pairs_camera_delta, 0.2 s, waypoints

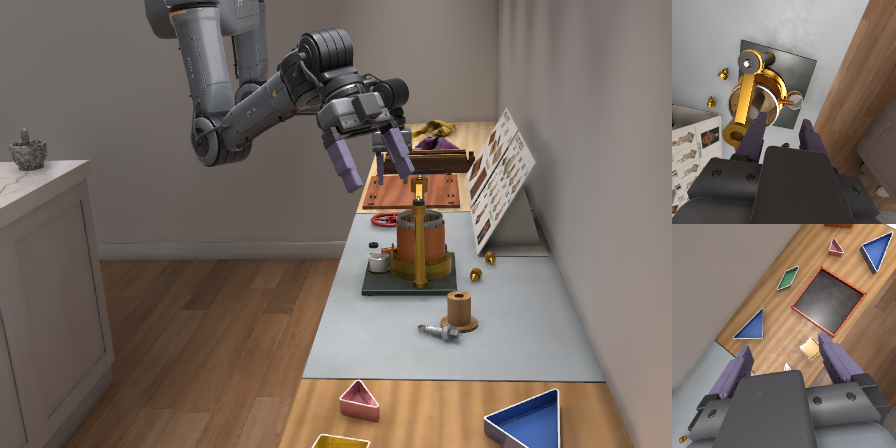R 65 -73 1143, 39 91 -15, -77 23 -59, 94. L 141 -112 1899, 5 95 30, -100 3 8, 48. Base. Camera 758, -5 -95 -30

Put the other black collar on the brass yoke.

R: position x=+1 y=+0 z=+0 rotation rx=-0.1 ry=+0.0 rz=+0.0 | L: position x=-27 y=+25 z=+92 rotation rx=-0.1 ry=-1.4 rz=-0.5 | base forward=+0 left=+0 turn_left=+0.0
